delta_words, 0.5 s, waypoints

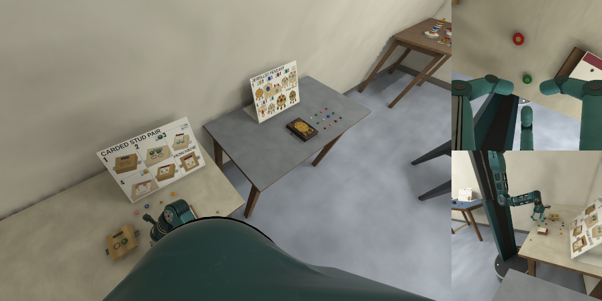R -228 796 134, -3 100 1, 86 2 51, 42, tips 0 -29 137, 25 14 136, -25 15 137. Base. Camera 852, 0 81 59, 100 0 0

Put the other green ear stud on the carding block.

R right 3 down 14 tipaway 0 open 1t500500500i499500500m500500499 B501500500
